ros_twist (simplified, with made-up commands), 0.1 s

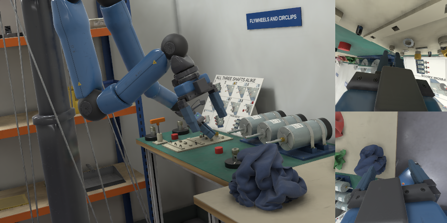R 466 -297 294, 34 -7 -94, -67 -72 -19, 94. L 384 569 40, 70 -12 -70, 17 99 0, 20. Camera 595 -1547 562, -19 97 -18, 98 17 -11

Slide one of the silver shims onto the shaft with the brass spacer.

right_twist: {linear: {x: 0.000, y: 0.000, z: 0.000}, angular: {x: 0.00, y: 0.00, z: 0.00}}
right_gripper: {position: 0.094}
left_twist: {linear: {x: 0.075, y: -0.101, z: 0.139}, angular: {x: 0.35, y: -0.02, z: -0.29}}
left_gripper: {position: 0.016}
